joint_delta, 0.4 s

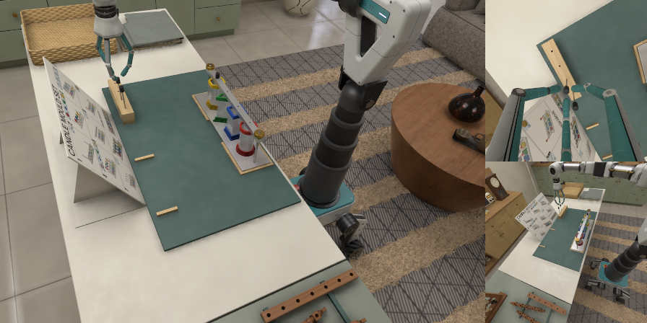R joints 88 34 -81 34 -97 91 57, 728 -360 941, 0 0 -100, -54 84 0, 25, tips 0 -19 199, 16 10 200, -16 10 200. Torso joints 354. Base. Camera 881 711 1664, -37 -58 -73, -89 44 10

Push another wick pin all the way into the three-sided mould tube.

R486500500500500486500499t500500500i500500500m500500500 B500500500
